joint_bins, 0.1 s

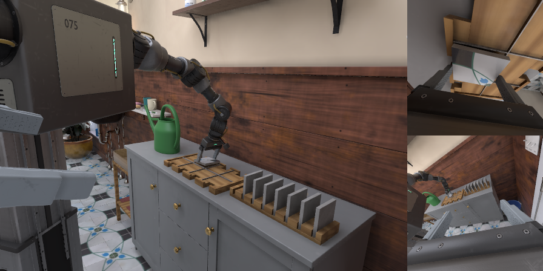R joints -28 62 52 132 -62 38 -97, 344 -348 435, 35 87 -34, 86 -44 -26, 110. L joints 56 76 -110 66 -55 0 -132, 210 745 54, -32 18 -93, -61 -79 6, 99. Torso joints 926. Base. Camera 536 -524 505, -26 94 -24, 96 27 2

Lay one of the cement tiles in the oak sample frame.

128 128 128 128 128 128 128 255 127 127 128 126 129 129 127 208 128 128 128 128
